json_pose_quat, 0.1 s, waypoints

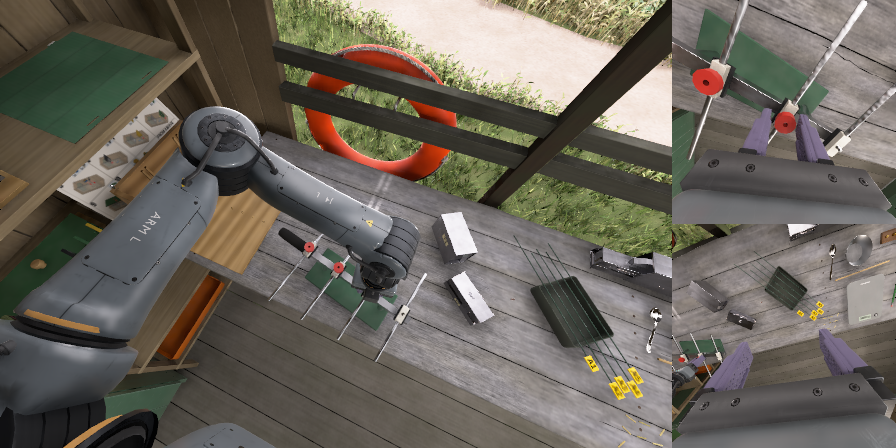R 538 -525 488, 1 1 -100, -10 -99 -1, 94. L 382 4 124, 0 0 -100, 15 -99 0, 36. Base. Camera 217 25 799, 40 18 -90, 40 -91 0
{"right": {"position": [0.538, -0.525, 0.488], "rotation": [0.004, -0.999, 0.050, -0.007], "gripper": 0.094}, "left": {"position": [0.382, 0.004, 0.124], "rotation": [0.001, 0.997, 0.076, 0.000], "gripper": 0.036}, "base": [0.000, 0.000, 0.000]}

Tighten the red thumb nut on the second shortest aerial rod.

{"right": {"position": [0.538, -0.524, 0.487]}, "left": {"rotation": [0.001, 0.978, 0.209, 0.000]}}
